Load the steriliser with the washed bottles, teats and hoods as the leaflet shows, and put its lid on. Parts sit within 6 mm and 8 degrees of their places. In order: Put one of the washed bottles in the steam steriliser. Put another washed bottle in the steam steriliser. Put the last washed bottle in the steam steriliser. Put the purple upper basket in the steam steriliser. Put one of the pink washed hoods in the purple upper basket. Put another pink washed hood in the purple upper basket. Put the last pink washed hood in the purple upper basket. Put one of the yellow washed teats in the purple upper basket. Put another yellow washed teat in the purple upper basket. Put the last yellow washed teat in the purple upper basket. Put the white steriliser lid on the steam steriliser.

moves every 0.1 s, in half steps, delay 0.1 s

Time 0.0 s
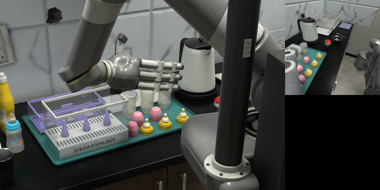C527 R514646570567526570573496432152t500408676i530590678m500590678r470590678e509547483

hold
R500500500 B505500500
B518500500
B532500500
B538500500
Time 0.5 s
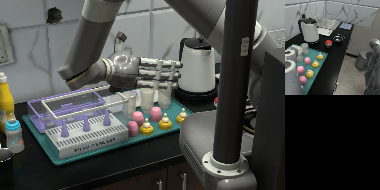C527 R513646574567526570573497432152t500408676i530590678m500590678r470590678e508547486

B533500500
B518500500
hold
hold
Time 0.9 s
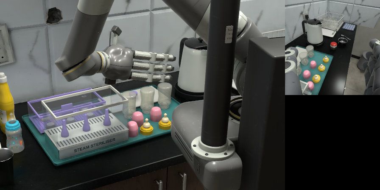C527 R509647586567526569573496431152t500408676i530590678m500590678r470590678e504547499

hold
hold
hold
hold
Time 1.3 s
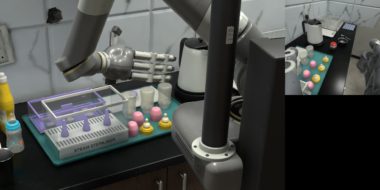C527 R509646586567526570573496432152t500408676i530590678m500590678r470590678e504547499

hold
hold
E504500
E524500
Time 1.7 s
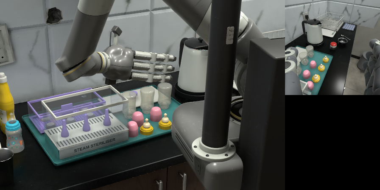C527 R509646586567526570573496432152t500408676i530590678m500590678r470590678e504547499

E554499
E583498
E597498
E590498
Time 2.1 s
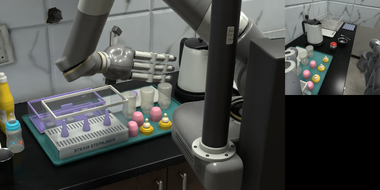C527 R509646585567526570573496432152t500408676i530590678m500590678r470590678e504547499

E563499
hold
hold
hold
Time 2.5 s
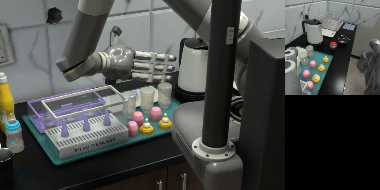C527 R509646585567526570573496432152t500408676i530590678m500590678r470590678e504547499

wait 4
Ri500504499r500504499
Ri500514494r500514494
Ri500524486r500524486
Ri500521487r500521487
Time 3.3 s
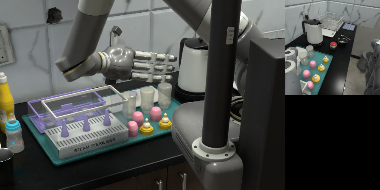C527 R509646585567526570573496432152t500408676i530596676m500590678r470596676e504547499

Ri500516489r500516489
Ri500513490r500513490
hold
hold
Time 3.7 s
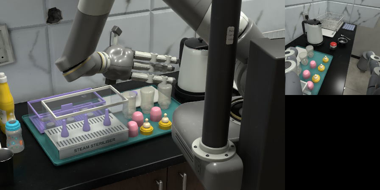C527 R509646585567526570573496432152t500407676i530620661m500590678r470620661e504547499

R502500505508506515500t500502500m500499500
R503500511516514534500t500510500m500490500
R505500516526522550500t500512500m500488500
R507500522532528560500t500511499m500489499
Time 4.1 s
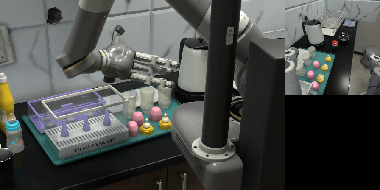C527 R510647586567530568569509428152t500411676i530624657m500586679r470624657e506546500

R507500522532532563500t500509499m500490499
R507500522532534563500t500507500m500489500
R507500522533536561500t500506500m500488500
R508500523533538561500t500506500m500488500
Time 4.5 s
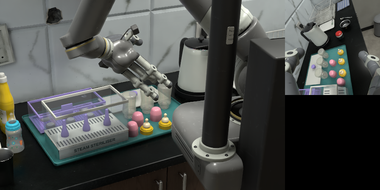C527 R511647591565544562535554424124t500424676i530624657m500571678r470624657e512541505

R508500523534542564500t500507500m500488500
R509500521534544564500t500508499m500488500
R509500521533546561500t500509499m500488500
R507500522530546559500t500509500m500489500
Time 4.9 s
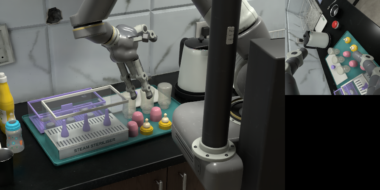C527 R512648596559559555480577440101t500431676i530624657m500556678r470624657e518536508

R507500522528546558500t500509500m500495500
R509500521527548555500t500510500m500496500
R509502521525550554500t500510500m500498500e526486502
R507502522525550554500t500510500
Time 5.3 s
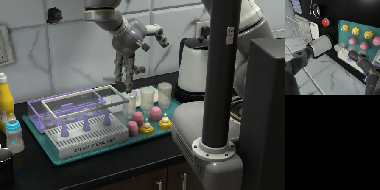C527 R514648600550571550431567474082t500442676i530624657m500547678r470624657e525532510

R508502520524552553500t500501500m500498500
R510502519523554555500t500501500i500497502m500495500r500497502
R509502521521554554500t500501500i500500499m500499500r500500499
R509502521519554553500t500504500i500498502m500496500r500498502
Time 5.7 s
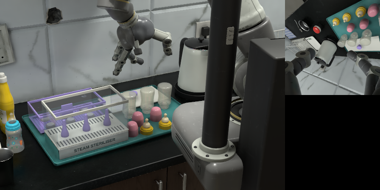C527 R515649605538580546408533518073t500448676i530623658m500544678r470623658e531529511

R508502520517554552500t500503500i500502498m500502500r500503498
R509502521516556551500t500503500i500501499
R511502522513558552500t500502500m500503500r500501499
R509502521512560554500t500502500
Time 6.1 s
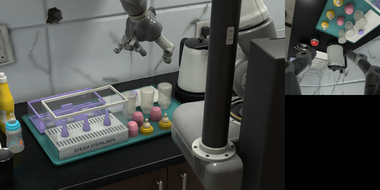C527 R516650610524586545420492559069t500451676i530623658m500543678r470625657e536527512

R509502521509560555500
R510504519508558554500
R511504522506560553500
R509504521503560554500
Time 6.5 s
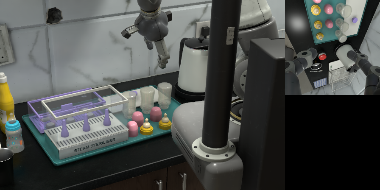C527 R518650614510589544458464583069t500452676i530624657m500545678r470625657e541525514

R509504521501558553500
R510504519499556549500
R508504518498552546500
R506504514497546544500
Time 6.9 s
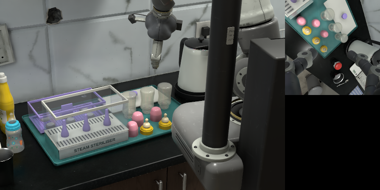C527 R520652619493589544522458588069t500452676i530624657m500545678r470625657e547525518

R507502513494540540500
R507502513494538537500
R505502512495532531500
R504502509495526527500
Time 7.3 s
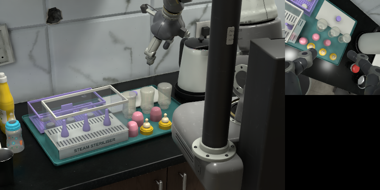C527 R521652622482587545558472577069t500452676i530624657m500545678r470625657e554524522

R504502509496524525500
R504502509495526527500
R503502511494526528500
R503502511492526528500
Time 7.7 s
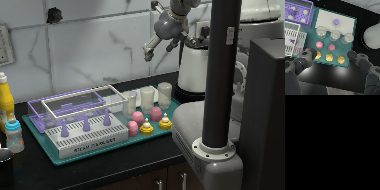C527 R522653625474584547579491560069t500452676i530624657m500545678r470625657e561524526

R502500508492522523500
R502500505496514516500
R501500503498506508500
hold
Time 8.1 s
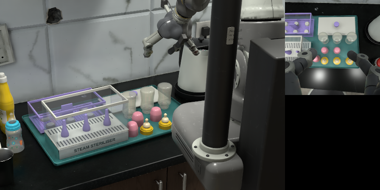C527 R522653627467582548588508547069t500452676i530624657m500545678r470625657e567525530

hold
hold
R496506512
R495512522
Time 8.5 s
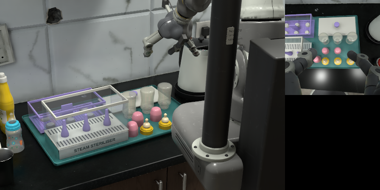C527 R522653627467582547588509546069t500452676i530624657m500545678r470625657e568525530

R495512518
hold
R501498498
hold
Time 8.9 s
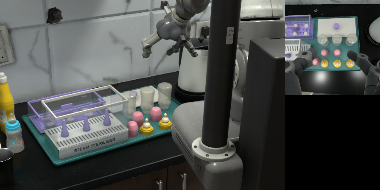C527 R521655630467582547588509546069t500452676i530624657m500545678r470625657e567526534

hold
R501502503500502500500
R499504506
R496506512503502499500
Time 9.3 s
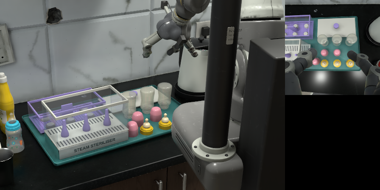C527 R522655630467582548588509546069t500452676i530624657m500545678r470625657e567526534

R495510518504504497500
R497514523503508495500
R494516528505510496500
R489520533505510496500
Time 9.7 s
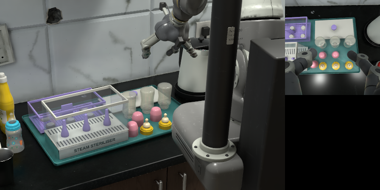C527 R521658634470581550590506543069t500452676i530624657m500545678r470625657e566528538

R494522537505512496500
R489522537507514495500e511526547
R489524537507516495500e520530552
R490522540506518497500e516534551
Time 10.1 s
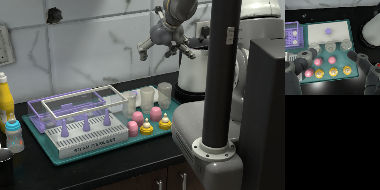C527 R519663642478580555594502535069t500452676i530624657m500545678r470625657e566533546

R490524540506518497500e513538552
R491524538506520497500e515542553
R493522535504522497500e516544551
R496520532504524497500e517546550
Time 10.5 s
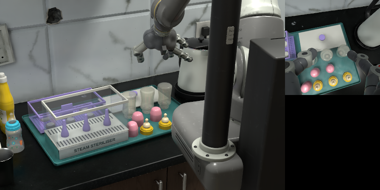C527 R517668650489578561598498521069t500452676i530624657m500545678r470625657e569541558

R498520529503524499500e519548549
R502518526503524499500e520550547
R506516523503526499500e522552544
R508514518500526500500e522552539
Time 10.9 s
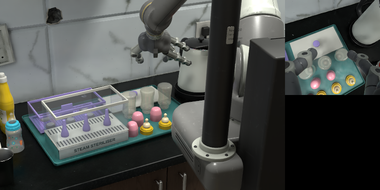C527 R517672656500578563600496505069t500452676i530624657m500545678r470625657e573552569

R510512515498524499500e521552536
R514510512498524499500e523550533
R516510508498524499500e522548530
R519508508496522498500e521546525
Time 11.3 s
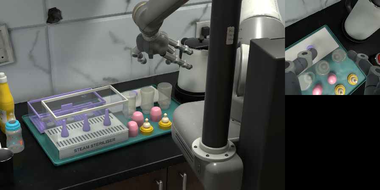C527 R520675660514578561598496483069t500452676i530624657m500545678r470625657e579563577

R518506505496518500500e521542520
R519504503496516500500e517538518
R519502503496516498500e515532515
R514504503496514498500e511530513
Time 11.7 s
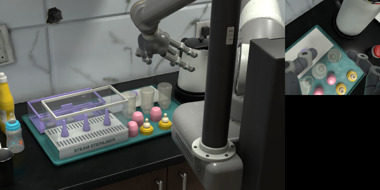C527 R524677661523580555595495469069t500452676i530624657m500545678r470625657e583572581

R512504502496510500500e511524508
R511502501497508501500e509514505
R507500499e504510505
R501500498500502500500e503508504
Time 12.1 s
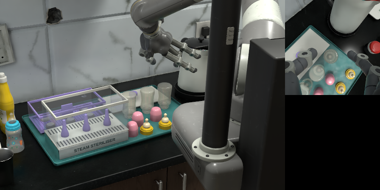C527 R527677662527582551592493461069t500452676i530624657m500545678r470625657e586577583

R500500500
hold
hold
hold
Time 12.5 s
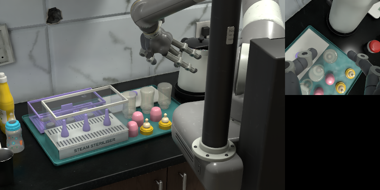C527 R528677662528582550591493460069t500452676i530624657m500545678r470625657e586578584

R501518498
R501538498
R498548499
R498548499501500498500
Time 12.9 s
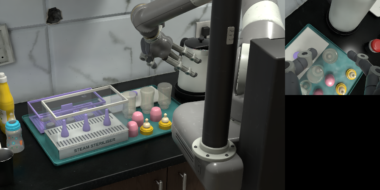C527 R528683662528582550591493460069t500452676i530624657m500545678r470625657e586580585

R501546498e496532512
R501546498
R503548499
R500546500t500504500m500496500
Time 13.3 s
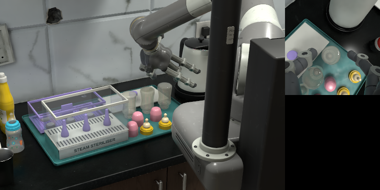C527 R528693661529581550591493460069t500452676i530624657m500545678r470625657e584587587

R498542499t500505500m500495500
R499536497t500505500m500495500e496528507
R501520498t500505500m500495500
Rt500505500m500495500
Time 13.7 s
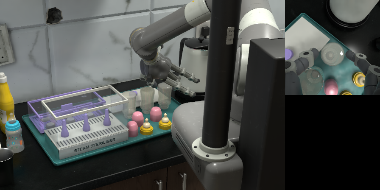C527 R528702661529582550591493460060t500457676i530624657m500540678r470625657e583593589

Rt500505500m500495500
R500500500t500505500m500495500
Rt500501500m500499500
Rt500503499i500497503m500495499r500497503
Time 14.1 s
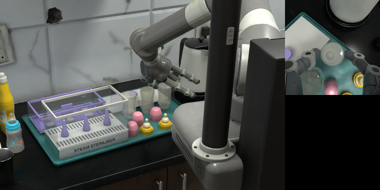C527 R528702661529581551591493460052t500461676i530624657m500536678r470625657e583593589

R500496500i500495504r500494505
R500480500t500503499i500494505m500494499r500494505
R500458500i500493506r500495504
R499440497i500494505r500494504
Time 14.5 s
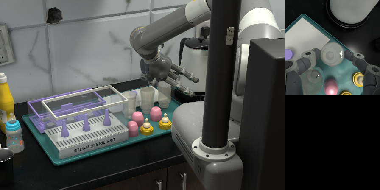C527 R528699661528581551591493460051t500461676i530619661m500536678r470619662e583592589

R496428495i500493505r500494504e509456487
R488416489498498499500r500494504e507452483
R477410479498496499500e500444479
R463412467500494500500e492442477
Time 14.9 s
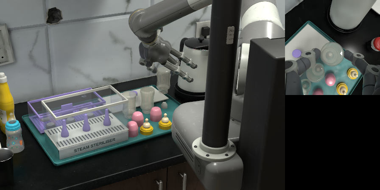C527 R526683659528582551592493461051t500461676i530612667m500535678r470612666e585582585

R451420456500494500500e483446477
R442436447498492499500e475454480
R435450438498490499500e469460481
R431462434501490498500e465466486
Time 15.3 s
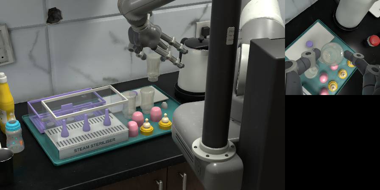C527 R515666649525582552594493467051t500461676i530612667m500535678r470611667e582570580

R428470432500490500500e459474487
R428478432498490499500e456478488
R426482431498488499500e454482489
R426484431500488500500e454484489
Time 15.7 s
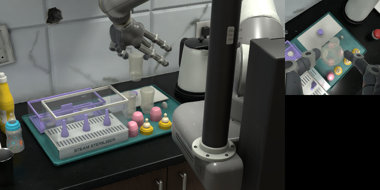C527 R499660634521582554596493475051t500461676i530612667m500535678r470611667e574564577

R427488429500488500500e452488488
R427488429500488500500e449492489
R426486431500488500500e448492488
R426490431498488499500e446494487
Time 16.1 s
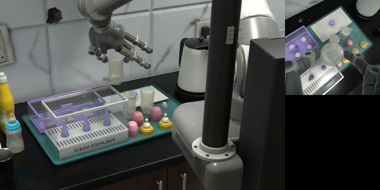C527 R482657618515581556598493484051t500461676i530612667m500535678r470611667e563561575

R427492429497488501500e444498486
R428496432499490502500e444502486
R434500437500490500500e446506487
R451510451500492500500e456510493
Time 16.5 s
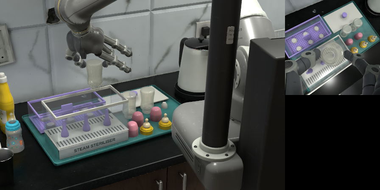C527 R466656603511582557599493492051t500461676i530612667m500535678r470611667e551560571

R469516470500494500500
R486510488
R496502498
hold
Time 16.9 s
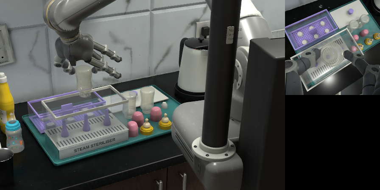C527 R460658597509581557600492495051t500461676i530612667m500535678r470611667e543562570

R501500498
R501504498
R500522500
R500546500
R500570500e483540518
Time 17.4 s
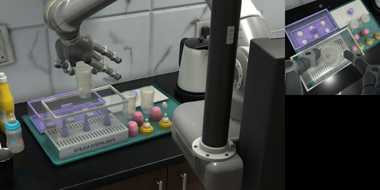C527 R460660597509582557600492496051t500461676i530612667m500535678r470611667e543563570

R501584498502500501500e482550522
R501584498e479550518
R501576498e481544515
R501560498e486536513
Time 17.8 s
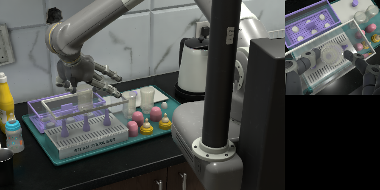C527 R460677597509581558600492495051t500461676i530612667m500535678r470611667e538572574

R501544498e491528509
R500530500e494520506
R500522500
R500518500
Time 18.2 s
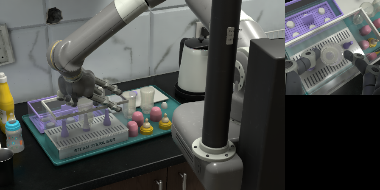C527 R460688597509581558600492495051t500461676i530612667m500535678r470611667e535579576

R503516499
R502510501
hold
hold
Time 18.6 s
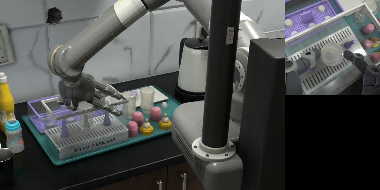C527 R460691597509581558600493496051t500461676i530612667m500535678r470611667e534581577

R500500500i500499501m500496499
R500498500t500501500i500499500m500499500
Rt500499500i500500499m500501500
R500496500t500498500i500501499m500502500
Rt500496500m500503500
Rt500497500
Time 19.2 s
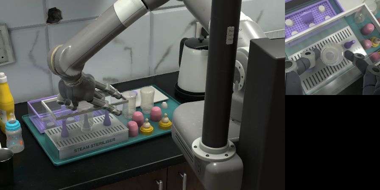C527 R460691597509581558600493496054t500460676i530611667m500537678r470611667e534581577

Rt500499500i500503498m500502500r500504497
Ri500508495r500508494
R500496500i500509494r500510493
R500478500i500507494r500508494
R504458502i500504496r500505496e515476497
